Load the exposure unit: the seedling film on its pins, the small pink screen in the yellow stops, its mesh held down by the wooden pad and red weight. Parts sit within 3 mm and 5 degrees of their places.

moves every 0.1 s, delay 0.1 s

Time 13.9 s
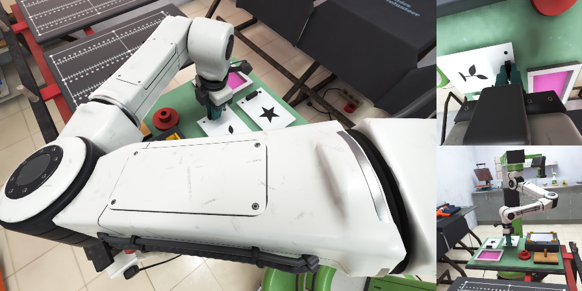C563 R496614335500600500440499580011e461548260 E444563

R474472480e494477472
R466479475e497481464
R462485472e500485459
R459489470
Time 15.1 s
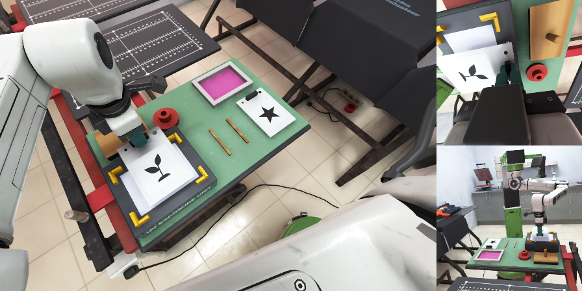C563 R452604302500600500440500580011e465535222 E444563

R497515498
R500508500
hold
hold
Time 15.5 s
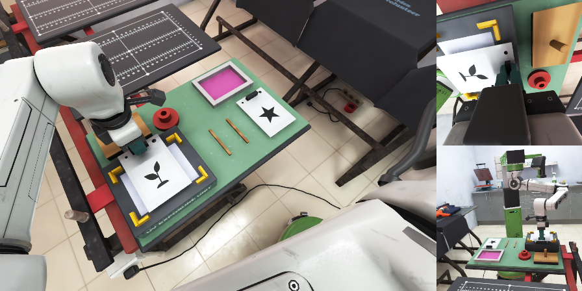C563 R452607302500600500440500580011e465538222 E444563

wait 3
R500502502500501500500
R500505503
R500506503
R500506501
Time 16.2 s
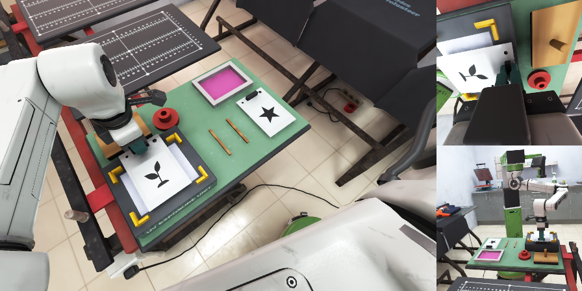C563 R452608303500600500440500580011e465539223 E444563

R500506500
R500506500
R500506500
R500505500
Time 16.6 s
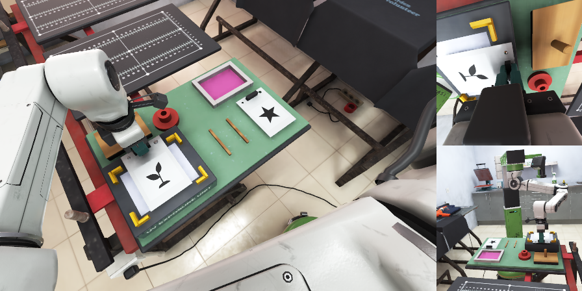C563 R451611303500600500440500580011e465541223 E444563

hold
hold
R501500500
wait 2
R500500500500501500515
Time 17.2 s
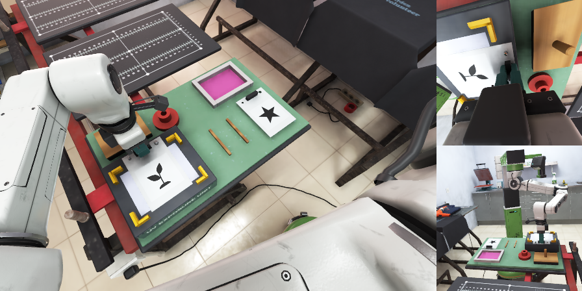C563 R451612303500600500440500580011e466541223 E444563

Re499497501
hold
hold
hold
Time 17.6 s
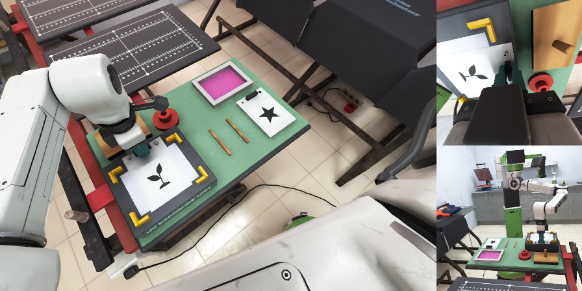C563 R451612303500600500441500581025e465541223 E444563

hold
R500499500
R500494500
R502487501500500500506
R510483509
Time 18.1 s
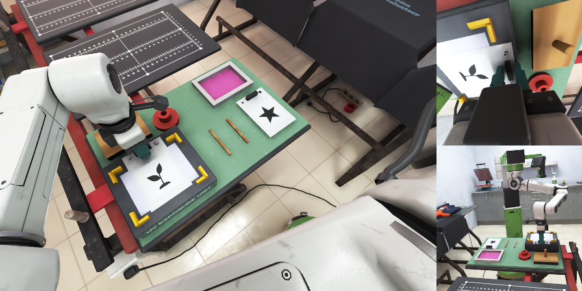C563 R452610303500600500441500581026e465539223 E444563

R520483519
R530490529e491497524
R535498534e490501533
R538502536e491505537
